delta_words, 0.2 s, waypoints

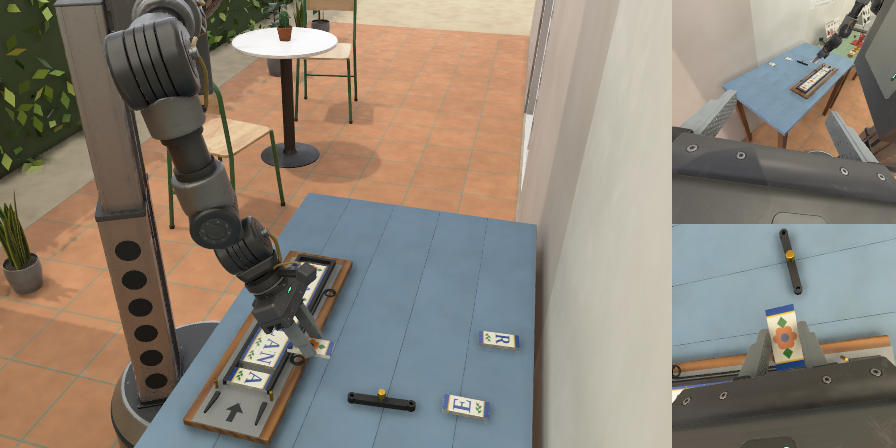R -43 709 770, 50 86 -12, -23 0 -97, 34. L -156 302 1710, 37 33 -87, -93 17 -33, 110. Camera 798, 0 53 85, 100 0 0

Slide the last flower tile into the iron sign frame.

R left 44 down 4 near 37 cw 1 close 14 L right 0 tipaway 0
